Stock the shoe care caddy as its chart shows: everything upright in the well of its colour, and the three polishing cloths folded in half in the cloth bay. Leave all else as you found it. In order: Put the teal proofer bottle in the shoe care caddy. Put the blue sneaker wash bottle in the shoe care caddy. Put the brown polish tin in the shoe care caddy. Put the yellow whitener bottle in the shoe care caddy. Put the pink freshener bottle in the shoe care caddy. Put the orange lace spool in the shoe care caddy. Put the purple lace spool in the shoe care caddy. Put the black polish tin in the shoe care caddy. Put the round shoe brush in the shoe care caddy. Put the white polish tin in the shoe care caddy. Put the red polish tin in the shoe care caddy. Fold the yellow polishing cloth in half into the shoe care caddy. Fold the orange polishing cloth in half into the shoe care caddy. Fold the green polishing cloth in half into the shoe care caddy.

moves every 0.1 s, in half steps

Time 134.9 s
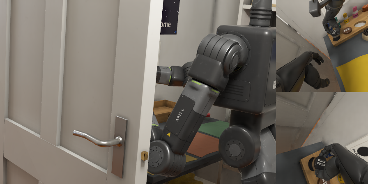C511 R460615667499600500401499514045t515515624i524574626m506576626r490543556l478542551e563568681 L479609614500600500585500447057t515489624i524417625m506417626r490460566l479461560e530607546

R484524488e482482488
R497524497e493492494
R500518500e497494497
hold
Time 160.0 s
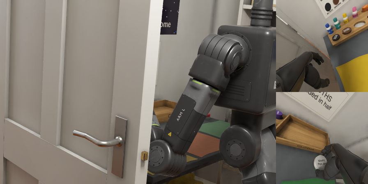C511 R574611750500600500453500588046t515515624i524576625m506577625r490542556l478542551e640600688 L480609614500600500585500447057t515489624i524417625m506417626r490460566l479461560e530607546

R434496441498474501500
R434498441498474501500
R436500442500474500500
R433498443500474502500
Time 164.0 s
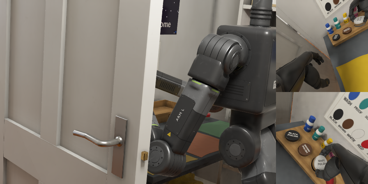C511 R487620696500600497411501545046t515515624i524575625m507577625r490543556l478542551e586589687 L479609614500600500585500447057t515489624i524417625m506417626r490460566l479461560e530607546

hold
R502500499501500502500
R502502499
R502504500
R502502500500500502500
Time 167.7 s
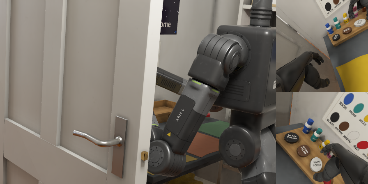C511 R488615697498600497411500545072t515503625i524590625m506590625r490540566l478539559e586589687 L479609614500600500585500447057t515489624i524417625m506417626r490460566l479461560e530607546

R548456532500512500500e530490540
R567478548500516498500
R581496558500518498500
R581498558500518500500
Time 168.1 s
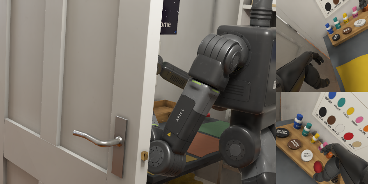C511 R500611706498600498416500555072t515503625i524590625m506590625r490540566l478539559e594588694 L479609614500600500585500447057t515489624i524417625m506417626r490460566l479461560e530607546

R583500558500518500500
R581500558500518498500
R581500558500520498500
R581500558500520498500
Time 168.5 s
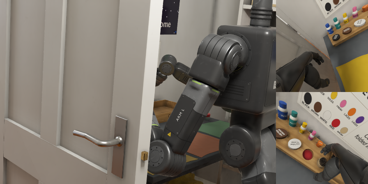C511 R516611717498600498424500565072t515503625i524590625m506590625r490540566l478539559e608591698 L479609614500600500585500447057t515489624i524417625m506417626r490460566l479461560e530607546

R581500558500520498500
R583500558500518498500
R581498558500518500500
R581498558500520500500
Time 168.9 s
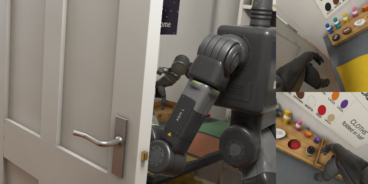C511 R532611729498600499433500574072t515503625i524590625m506590625r490540566l478539559e621591701 L479609614500600500585500447057t515489624i524417625m506417626r490460566l479461560e530607546

R579498556500520498500
R579500556500518498500
R579500557500518498500e567482513
R581500558500520498500
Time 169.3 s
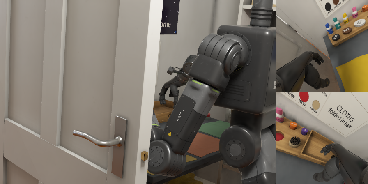C511 R547612740499600499443500582072t515503625i524590625m506590625r490540566l478539559e634589703 L479609614500600500585500447057t515489624i524417625m506417626r490460566l479461560e530607546

R581500558500520498500
R579500556500518500500
R579498556500518500500
R579498557502520499500
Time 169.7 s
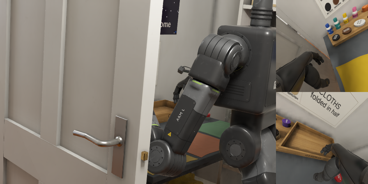C511 R563612751499600499454500589072t515503625i524590625m506590625r490540566l478539559e646585704 L480609614500600500585500447057t515489624i524417625m506417626r490460566l479461560e530607546

R579500557502520499500
R579500557500520498500
R579500557500518498500
R577500557500518498500
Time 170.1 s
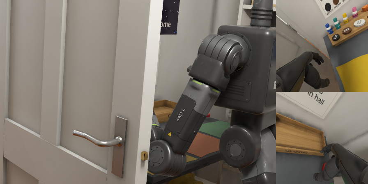C511 R579612763499600500466500594072t515503625i524590625m506590625r490540566l478539559e655581704 L480609614500600500585500447057t515489624i524417625m506417626r490460566l479461560e530607546

R579504556500520498500
R572512552500520498500
R555534537500514498500
R533554524502508500500
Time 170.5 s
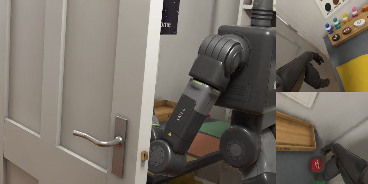C511 R592616772500600499476500597072t515503625i524590625m506590625r490540566l478539559e661579702 L480609614500600500585500447057t515489624i524417625m506417626r490460566l479461560e530607546

R514560509
R504552501
R499538498500500498500
R499526498
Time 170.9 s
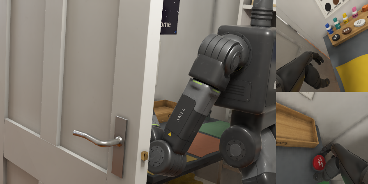C511 R593626773500600500477500597072t515503625i524590625m506590625r490540566l478539559e661582699 L480609614500600500585500447057t515489624i524417625m506417626r490460566l479461560e530607546

R496512499
R499504498
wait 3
R498498500
Rt500501500i500498500m500497500
Rt500503500i500495500m500495500
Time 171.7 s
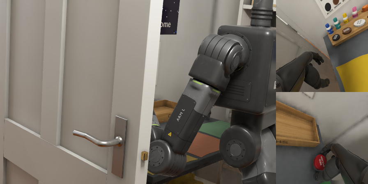C511 R593627773500600500477500597072t515503625i524590625m506590625r490540566l478539559e660583699 L480609614500600500585500447057t515489624i524417625m506417626r490460566l479461560e530607546

hold
Rt500503500i500495500m500495500
Rt500503500i500495500m500495500
Rt500503500i500495500m500495500
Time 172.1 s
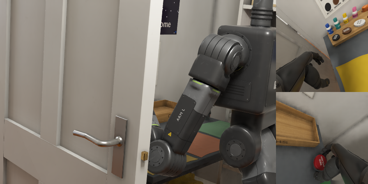C511 R593627773500600500477500597062t515506625i524584625m506584625r490540566l478539559e660583699 L480609614500600500585500447057t515489624i524417625m506417626r490460566l479461560e530607546

Rt500503500i500495500m500495500
Rt500503500i500495500m500495500
Rt500503500i500495500m500495500
Rt500504500i500495500m500495500
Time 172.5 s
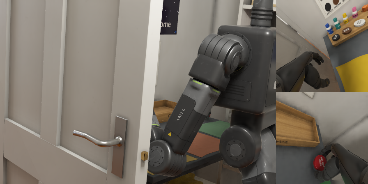C511 R593627773500600500477500597053t515510625i524578625m506578625r490540566l478539559e660583699 L480609614500600500585500447057t515489624i524417625m506417626r490460566l479461560e530607546

Rt500504500i500495500m500495500
Rt500504500i500495500m500495500
Rt500502500i500499500m500499500
Rt500509499i499496499m500497499r500500498l501500499
Rt501516498i499494499m500494498r500500497l501500497
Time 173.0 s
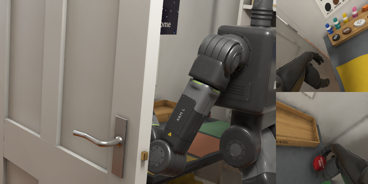C511 R593627773500600500477500597047t515512625i524574625m506575625r490540565l479539559e660583699 L480609614500600500585500447057t515489624i524417625m506417626r490460566l479461560e530607546

Rt501518497i499492498m500493497
Rt501519497i499490498m500490497r500500497
Ri499489498m500490498r500500497l501501497
hold
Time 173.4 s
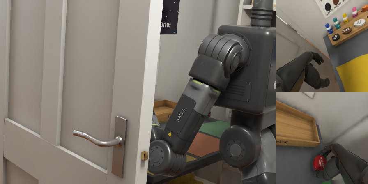C511 R593628773500600500477500597046t515513624i524574625m506574625r490540562l479539555e660583699 L480609614500600500585500447057t515489624i524417625m506417626r490460566l479461560e530607546

Rr500500497
Rr500501497l500500498
hold
hold
Rr500501498l500501498
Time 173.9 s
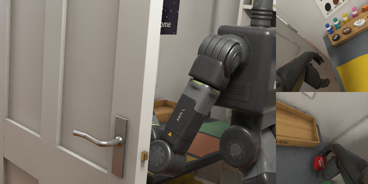C511 R593627773500600500477500597045t515513624i524573625m506574625r490541558l479540553e660583699 L480609614500600500585500447057t515489624i524417625m506417626r490460566l479461560e530607546

R497498497
hold
Rr499501499l500501499
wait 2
R498492500
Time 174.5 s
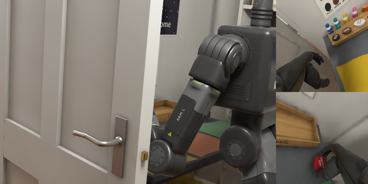C511 R593627772500600500477500597045t515513624i524573625m506574625r490542556l478542551e660583699 L480609614500600500585500447057t515489624i524417625m506417626r490460566l479461560e530607546

R498484500
R498472500
R499464498
R499454498
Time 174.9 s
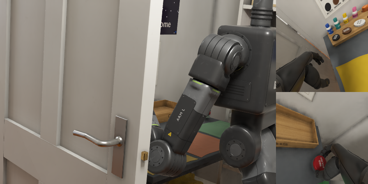C511 R593624772500600500477500597045t515513624i524573625m506574625r490542556l478542551e660582700 L480609614500600500585500447057t515489624i524417625m506417626r490460566l479461560e530607546

R499446498e509476514
R491438494500498500500
R481438485500494500500
R463456467500486500500
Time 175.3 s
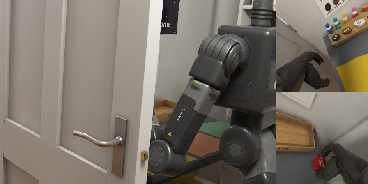C511 R591613771500600500476500597045t515513624i524573625m506574625r490542556l478542551e661578703 L480609614500600500585500447057t515489624i524417625m506417626r490460566l479461560e530607546

R447476453500478500500
R437492444500472500500
R433494443500472500500
R434498441498472500500
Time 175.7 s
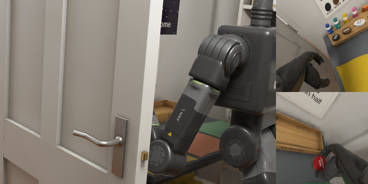C511 R580610762500600501460500592045t515513624i524573625m506574625r490542556l478542551e659578704 L480609614500600500585500447057t515489624i524417625m506417626r490460566l479461560e530607546

R434498441498474501500
R434498441500474502500
R434498441500474502500
R434498441500472500500
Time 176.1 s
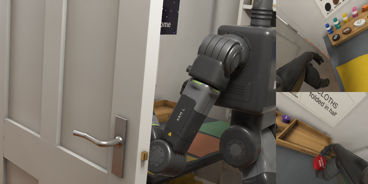C511 R568610751500600500445500583045t515513624i524573625m506574625r490542556l478542551e653581704 L480609614500600500585500447057t515489624i524417625m506417626r490460566l479461560e530607546

R432498441500472500500t502519497m500490497r500501499
R434498441500472500500
R436498442500474500500
R436496442500474502500
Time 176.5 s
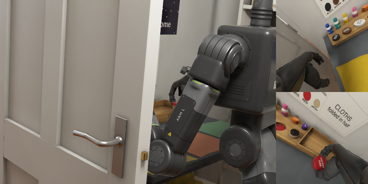C511 R555610740500600500430500572045t515513624i524573625m506574625r490543556l478542551e645584705 L480609614500600500585500447057t515489624i524417625m506417626r490460566l479461560e530607546

R433496443500474502500
R431498445500472502500
R430498447500472500500
R427498450500474500500
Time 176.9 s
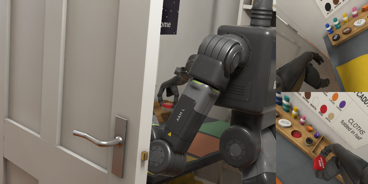C511 R541610729500600500418500558045t516513624i524573625m506574625r490543556l478542551e635587705 L479609614500600500585500447057t515489624i524417625m506417626r490460566l479461560e530607546

R427498452500480500500
R424498456500488500500
R425498460
R422496465500498502500
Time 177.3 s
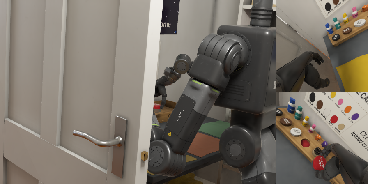C511 R527610721500600500413500550045t516513624i524573625m506574625r490543556l478542551e621589704 L479609614500600500585500447057t515489624i524417625m506417626r490460566l479461560e530607546

R421498467
R419498471
R420498471
R426500474
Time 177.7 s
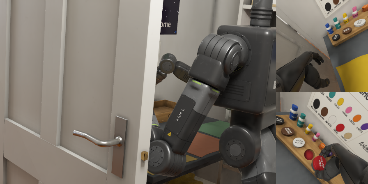C511 R511610715500600499413500549045t516513624i524573625m506574625r490543556l478542551e606589700 L479609614500600500585500447057t515489624i524417625m506417626r490460566l479461560e530607546

R434504476
R448518484
R463530489
R485538494
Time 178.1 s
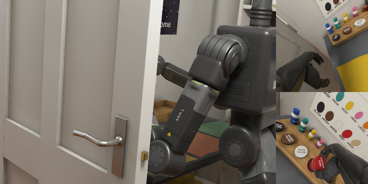C511 R500614712500600499413500549045t516513624i524573625m506574625r490543556l478542551e597588696 L479609614500600500585500447057t515489624i524417625m506417626r490460566l479461560e530607546

R495536497
R502528499
R502518499
hold
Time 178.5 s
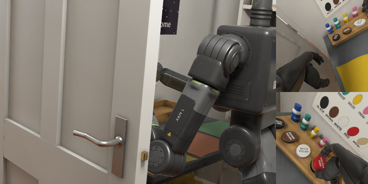C511 R499620712499600499413500549045t516513624i524573625m506574625r490543556l478542551e597590695 L479609614500600500585500447057t515489624i524417625m506417626r490460566l479461560e530607546

R502502500
hold
hold
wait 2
R504496499
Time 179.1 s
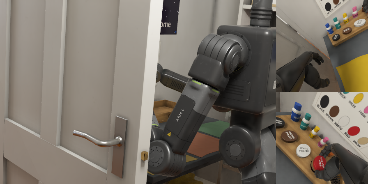C511 R499620712499600499413500549045t516513624i524573625m506574625r490543556l478542551e597590694 L479609614500600500585500447057t515489624i524417625m506417626r490460566l479461560e530607546

hold
hold
R502498500
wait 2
R502500500
R502502500
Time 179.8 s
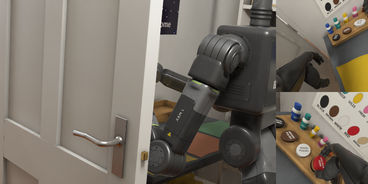C511 R499620712499600499413500549045t516513624i524573625m506574625r490543556l478542551e598590695 L479609614500600500585500447057t515489624i524417625m506417626r490460566l479461560e530607546

R502504500
R502504500
R502504499
R502506499
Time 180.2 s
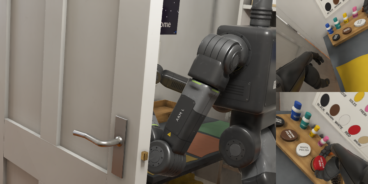C511 R500622712499600499413500549045t516513624i524573625m506574625r490543556l478542551e598590694 L479609614500600500585500447057t515489624i524417625m506417626r490460566l479461560e530607546

R500506498
R500508500
R500508500
R502510500
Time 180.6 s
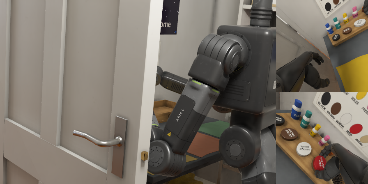C511 R499624712499600499413500549045t516513624i524573625m506574625r490543556l478542551e598591694 L479609614500600500585500447057t515489624i524417625m506417626r490460566l479461560e530607546

hold
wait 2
Rt500514499i499493499m500492498
Rt500505500i500498500m500497500
Rt500499500i500501500m500501500
